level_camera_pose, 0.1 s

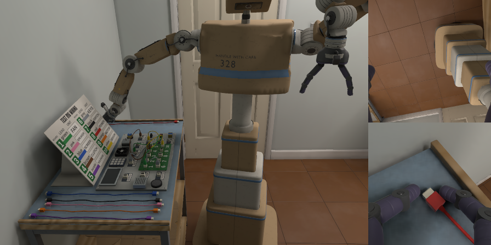R -534 756 1549, -61 64 46, 60 0 80, 22, tips 0 -19 146, 0 19 146. L 466 356 912, 0 100 0, -96 0 27, 126, tips 0 75 146, 0 -74 147. Base. Camera 772, -2 45 89, 100 5 0
R366689637439564546560500580022t500500500i500500500 L617589478500600500404500527126t500500500i500500500 B500500500

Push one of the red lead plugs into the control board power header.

R367689637437564544557500582022i500500501
